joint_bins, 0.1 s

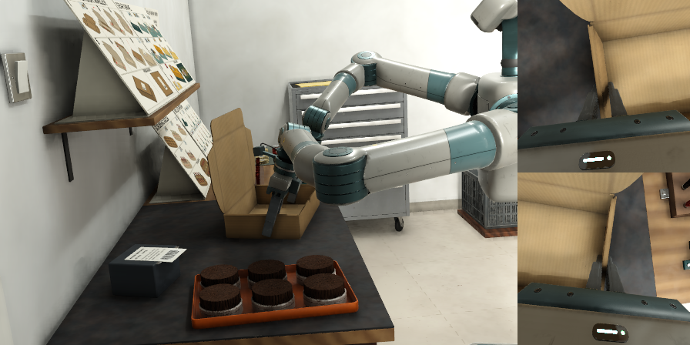R joints 109 33 -119 108 78 -63 81, 663 -165 24, 35 -1 -94, -4 -100 0, 9. L joints 84 34 -83 105 68 -86 69, 675 134 24, 34 -3 -94, -4 -100 2, 21. Torso joints 527. Base. Camera 332 1547 519, 24 -94 -23, -97 -23 -8

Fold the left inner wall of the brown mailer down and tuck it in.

128 128 128 128 128 128 128 0 129 127 127 128 127 126 128 21 128 128 128 128
